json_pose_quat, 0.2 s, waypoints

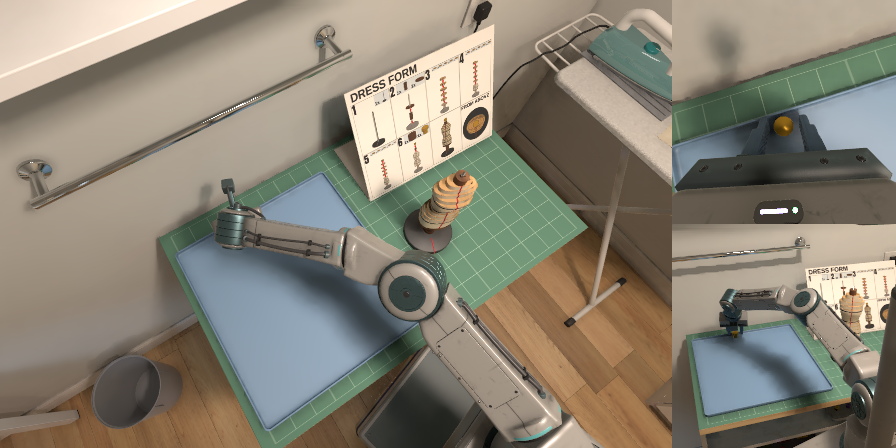R 850 22 32, 43 -20 -88, -45 -89 -1, 42. Camera 432 135 893, 26 -29 -92, -74 -68 1
{"arm": {"position": [0.850, 0.022, 0.032], "rotation": [0.050, 0.942, -0.226, 0.242], "gripper": 0.042}}

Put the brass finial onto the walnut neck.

{"arm": {"position": [0.849, 0.022, 0.033], "rotation": [0.049, 0.943, -0.220, 0.244], "gripper": 0.000}}
